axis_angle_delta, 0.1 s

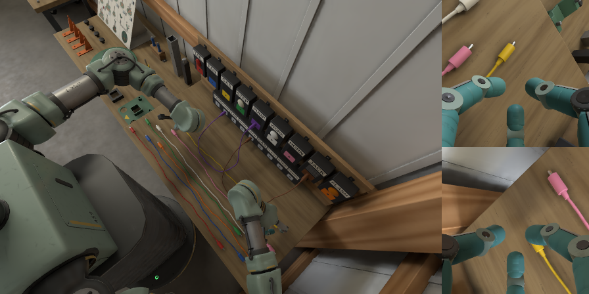R 491 -383 91, 23 -59 -77, -24 74 -63, 23, tips 0 -20 146, 17 10 147, -17 10 147. L 503 192 89, 12 59 -80, 14 79 60, 23, tips 0 20 147, 17 -10 147, -17 -10 147. Base. Camera 298 -285 894, 28 30 -91, 76 -65 2

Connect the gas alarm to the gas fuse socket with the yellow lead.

right position: 1.3 0.4 -2.4; rotation: -0.05 0.03 -1.00 7.8; gripper: 2.4; thumb: 0.0 0.0 0.1; index: 0.1 0.0 0.0; middle: 0.0 0.0 0.0
left position: -0.2 1.4 -2.1; rotation: 0.19 0.00 0.98 8.9; gripper: 2.3; index: 0.0 0.0 0.0; middle: 0.0 0.0 0.0
base: 0.0 0.0 0.0
